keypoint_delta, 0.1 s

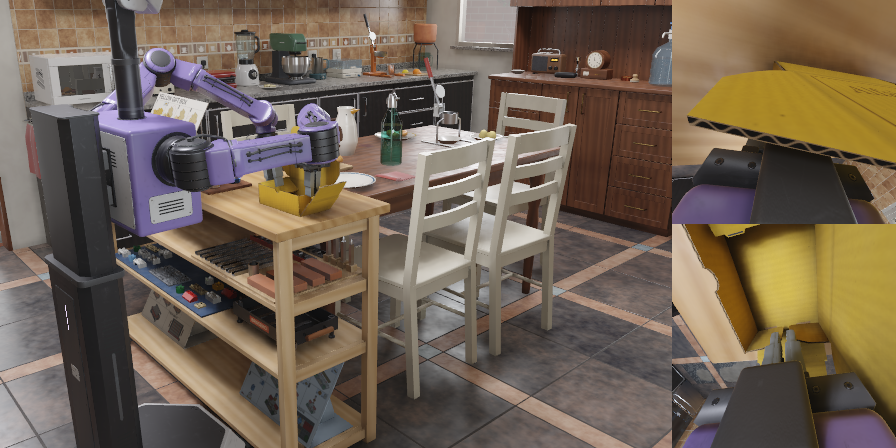R -73 506 1823, -4 100 -4, 74 5 67, 9. L -194 511 1948, 15 97 -16, 66 -22 -71, 34. Base. Camera 571, 0 32 95, 100 1 0

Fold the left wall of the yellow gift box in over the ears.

R501507500496500496503501502 L518522483467517535471496531 B500500500
